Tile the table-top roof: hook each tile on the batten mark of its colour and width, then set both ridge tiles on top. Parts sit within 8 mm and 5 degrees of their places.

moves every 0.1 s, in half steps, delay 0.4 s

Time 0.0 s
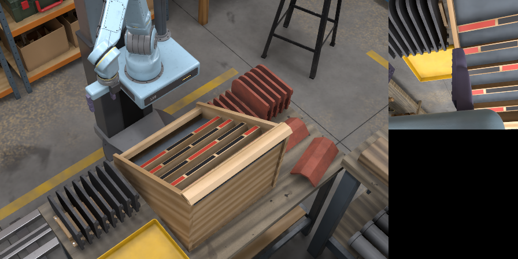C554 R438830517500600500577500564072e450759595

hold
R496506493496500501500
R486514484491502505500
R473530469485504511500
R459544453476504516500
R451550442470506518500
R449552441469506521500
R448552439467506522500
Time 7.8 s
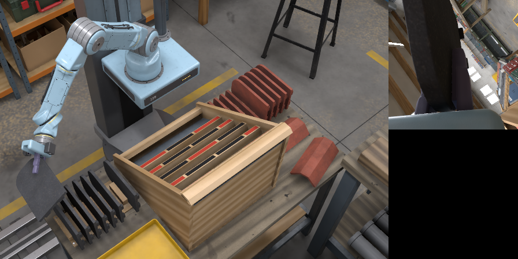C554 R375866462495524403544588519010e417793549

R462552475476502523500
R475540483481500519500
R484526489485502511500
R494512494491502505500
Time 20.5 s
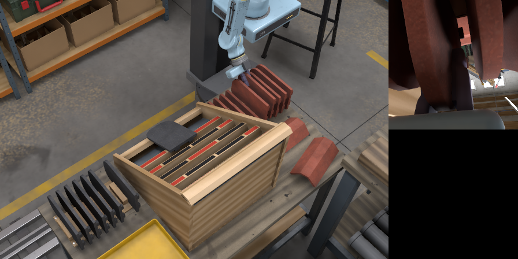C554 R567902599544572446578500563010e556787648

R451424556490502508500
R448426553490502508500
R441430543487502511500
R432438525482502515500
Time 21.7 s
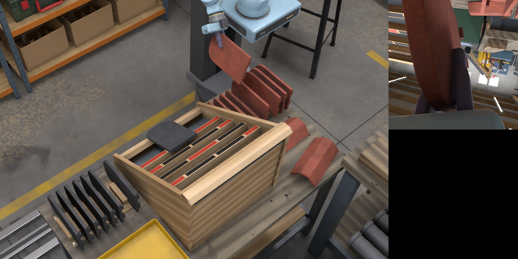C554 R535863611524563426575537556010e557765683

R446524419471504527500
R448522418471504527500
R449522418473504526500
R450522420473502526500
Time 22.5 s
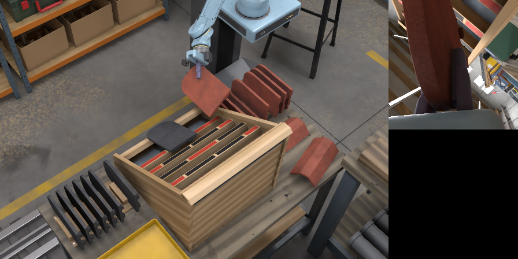C554 R511875573498533406552581528010e544791649

R491542492473504526500
R501548510473504526500
R513554527473502526500
R522554535476502523500
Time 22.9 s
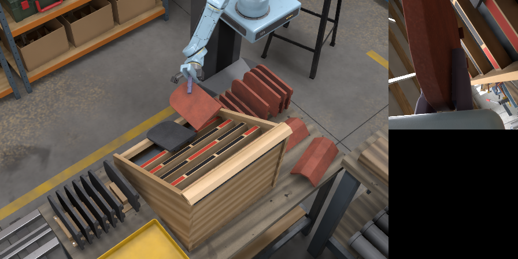C554 R503880561492516402537592512010e540803641

R521550525484502514500
R516538505491500505500
R511518496
hold
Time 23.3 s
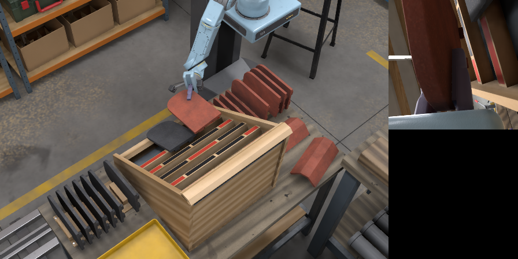C554 R503890562488495401519598493010e533818635

R500496500
R500498500498500501500
hold
hold
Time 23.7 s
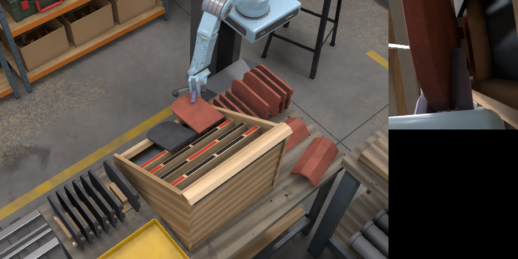C554 R507899565488487401512598486010e529827634

R500500500
R499506503
R497514503494498500500
R497518505
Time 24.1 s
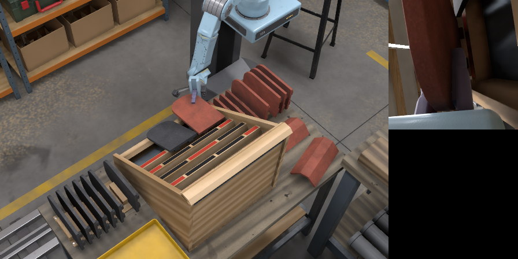C554 R507899565488488401512598486010e529827633

R496516506496500499500
R496506506
hold
hold
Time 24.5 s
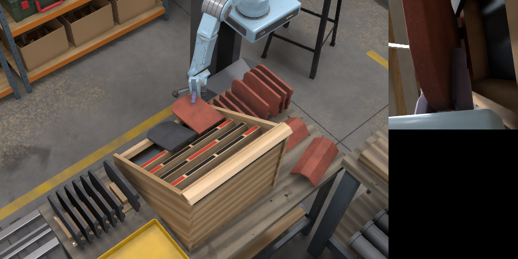C554 R506902566489486402512598485010e527831633

R499498503
hold
R499500503501500502510
R499500503501500502509
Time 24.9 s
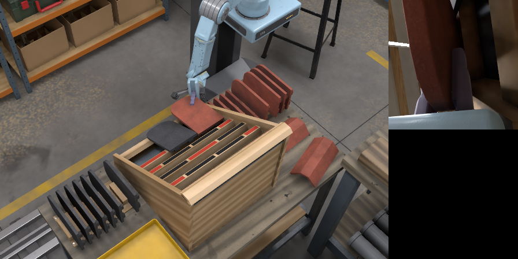C554 R506903567489485402512598484010e526832634

hold
hold
R499500503
R491510511503500503500
R484524522508500506500
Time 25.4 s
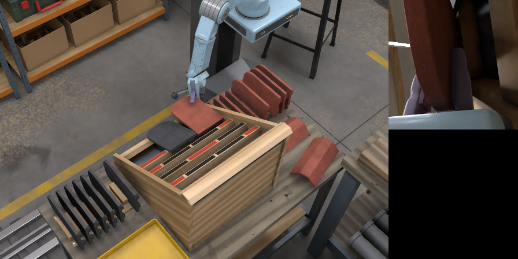C554 R506903567489486402511598485020e526832633

R477536531511500509500
R472540535514500510500
R470542537514502510500
R473542539514502510500
R474536536510500505500
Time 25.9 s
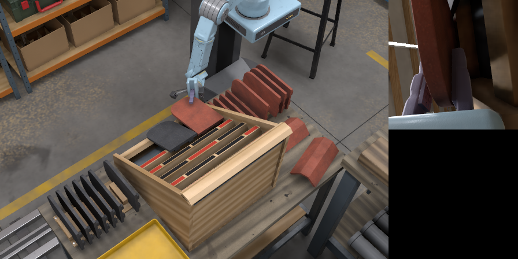C554 R504906569490488401509599487020e525833634

R481526532506500500500
R504514530508500491500
R528502527513500483500
R544494525520500477500
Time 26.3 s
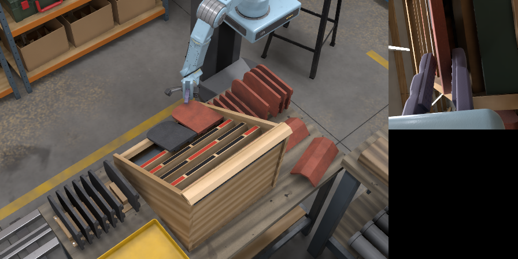C554 R498916577490498401501600498020e522838634

R552492529523500473500
R554486528524500471500
R552484525523500469500
R552482523523500469500
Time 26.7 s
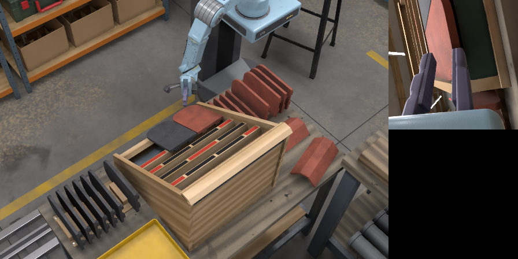C554 R499918582490504401507600504020e522836635

R551480521524498471500
R548478518524498471500
R546476518524500471500
R548476518524500471500
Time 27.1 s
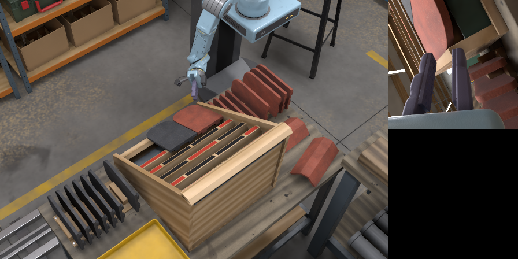C554 R510915589492523403528594520020e529824635

R548474518524500471500
R548474518524500471500e537446523
R549474520524498471500e535448524
R551476519524498471500e528450528
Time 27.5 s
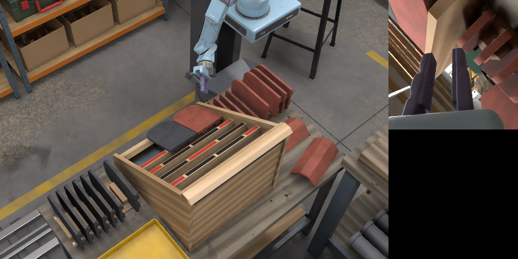C554 R522910594501543410549578538020e540807638

R549476520524500471500
R556476523524500471500
R562478528522498472500
R568480534524498471500
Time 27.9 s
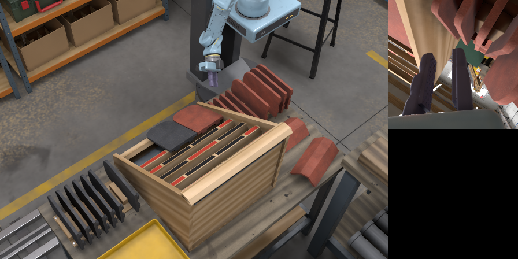C554 R532905598513557419564558551020e547795643

R575482540524500471500
R582486544524500471500
R585490546522500472500
R568492539518500477500
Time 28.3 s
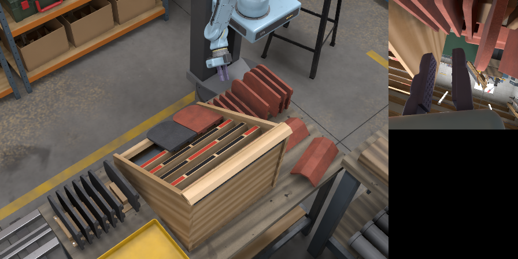C554 R543900603524565428573536558020e550788649

R546494525512498485500
R523498511506498492500
R508500504
hold
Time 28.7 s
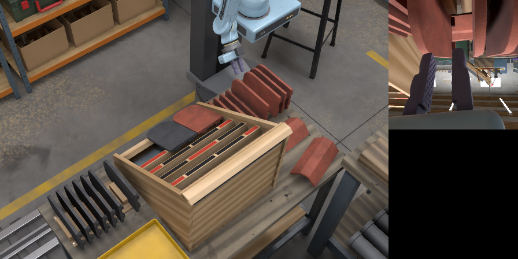C554 R560897612539570440578509562020e554782655

hold
hold
hold
R499500498
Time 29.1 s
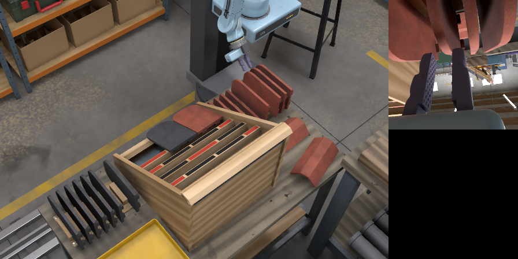C554 R566896616544571445578500563020e554781656

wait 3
R508512491
R516526480
R527542466502500499500
R533550460
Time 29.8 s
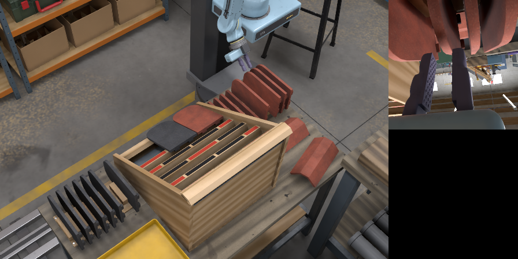C554 R566896615544571445578501563020e554781656

R530546463
R521534474500502500500
R506516485
R497504491
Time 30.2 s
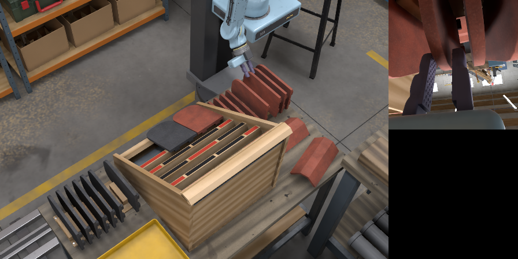C554 R570903610544571445578500563020e555785651

hold
hold
R500500500500500500480
hold
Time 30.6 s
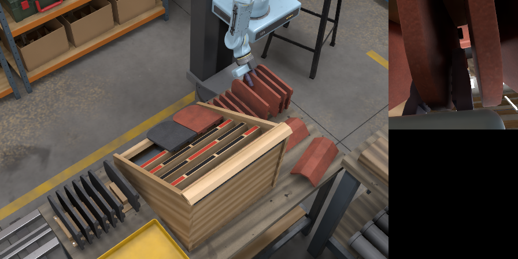C554 R574909605544571445578500562020e557792643

hold
hold
hold
hold
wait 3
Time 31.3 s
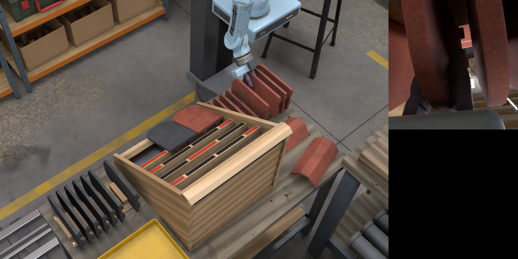C554 R573909605544571445578500562012e557792643

hold
R500482500
R500462500e514466529
R500434500e516448549
R496414501496500501500
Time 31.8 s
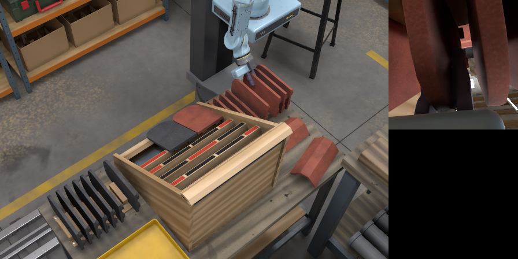C554 R573909605544571445578500562010e557792643

R493402504491502505500
R489398506485502511500
R478402503478502518500
R463410496474502523500
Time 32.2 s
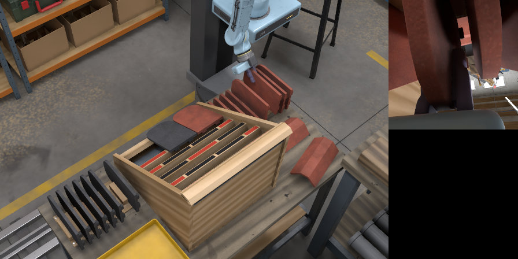C554 R573902605544572446578499562010e560786649

R448428484472502524500
R439446474472502524500
R424462462473504526500
R415476454473504526500
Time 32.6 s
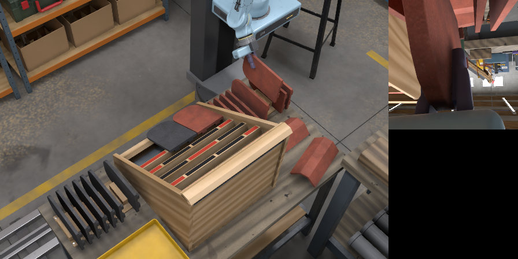C554 R570881606536570439579512561010e565771668

R409488448472504524500
R406494447474504523500
R406496447475504525500
R404496446473504526500
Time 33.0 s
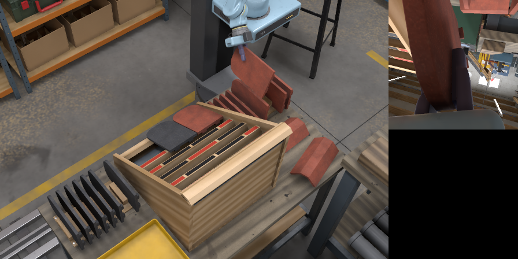C554 R555869599520561424574542553010e565768674

R403496444473504526500
R406494447473502526500
R406492447473502526500
R404494446473504526500
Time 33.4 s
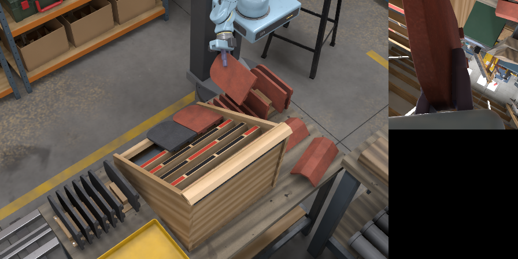C554 R535867587507549413565564541010e559775663

R404494446473504526500
R406494445471504527500
R408500446471504527500
R415508446473502526500
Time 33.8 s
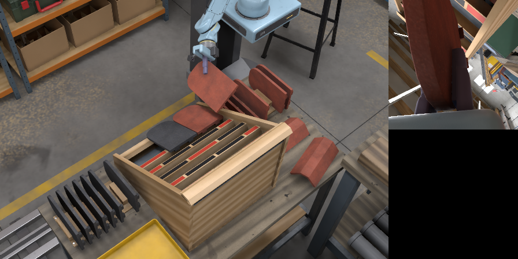C554 R515866575498532405551582526010e550785653

R418526445472502524500
R429542446474504523500
R442562448476504523500
R460570454477502520500
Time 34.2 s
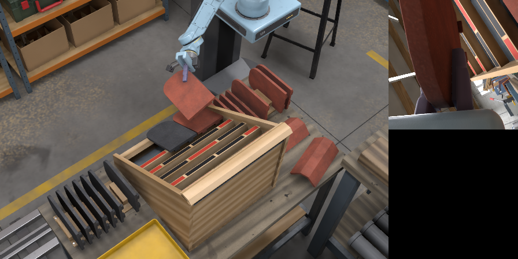C554 R497866564491515401537592510010e542795646

R477560470483502512500
R487542481489500506500
R497518491
R499508498496500501500
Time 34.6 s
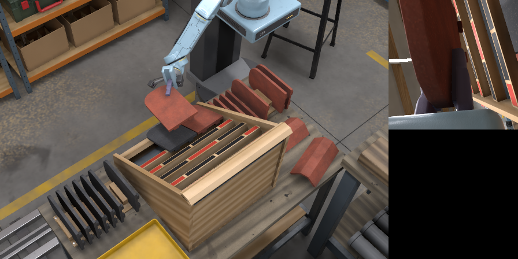C554 R481877551488493401517598491010e528823635

hold
hold
B500499500
R500496500 B500491500
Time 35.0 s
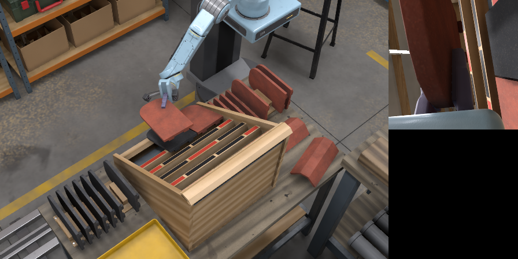C554 R478885547488487401513598486010e526831634

B500477500
B500462501
B499451501
B499447501
